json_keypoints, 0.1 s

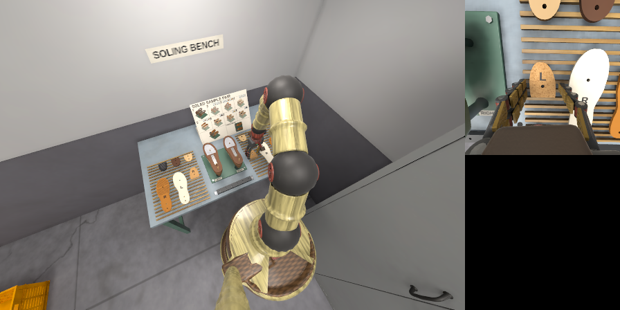R 519 -219 22, 0 0 -100, 6 -100 0, 71. Base. Camera 41 160 957, 48 -22 -85, -41 -91 0
{"arm": {"points": [519.1, -219.4, 142.4, 516.8, -173.3, 22.6, 522.0, -264.5, 22.2]}, "base": [0.0, 0.0, 0.000]}

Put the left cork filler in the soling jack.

{"arm": {"points": [517.6, -219.9, 138.1, 515.5, -173.9, 18.3, 520.6, -265.0, 18.0]}, "base": [0.2, -0.1, 0.000]}
